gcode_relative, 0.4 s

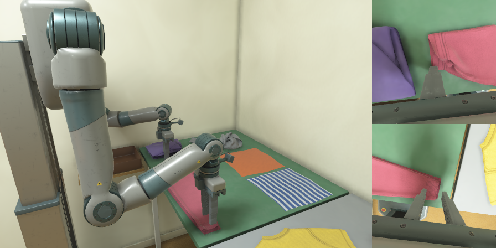R 395 -280 837, 1 0 -100, 0 -100 0, 40. L 423 246 808, 1 0 -100, 1 -100 0, 0. Base. Camera 62 -900 1414, 36 87 -33, 92 -39 -3

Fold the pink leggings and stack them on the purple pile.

T2 G91 G1 X9.7 Y-1.4 Z19.0 A-0.2 B0.6 C-0.5 S22.3
